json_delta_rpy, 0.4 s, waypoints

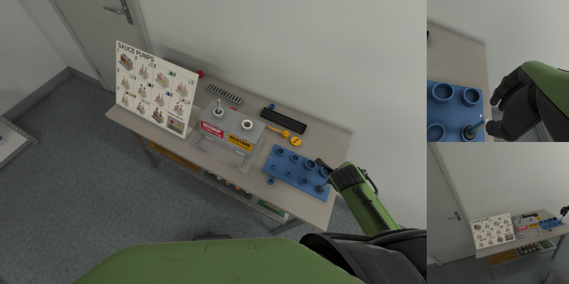R 359 -458 144, 1 -2 -100, 52 -85 2, 23, tips 15 28 124, 24 66 125, 7 66 125, -10 40 66. Base. Camera 116 -4 865, 50 -2 -87, -4 -100 0

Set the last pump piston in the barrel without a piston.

{"arm": {"position": {"x": -1.6, "y": -4.1, "z": -45.8}, "rotation": {"roll": 1.0, "pitch": 0.6, "yaw": 5.5}, "thumb": {"thumb_x": 0.1, "thumb_y": -0.1, "thumb_z": 0.0}, "middle": {"middle_x": 0.0, "middle_y": 0.1, "middle_z": 0.0}, "ring": {"ring_x": 0.0, "ring_y": 0.0, "ring_z": 0.1}}}
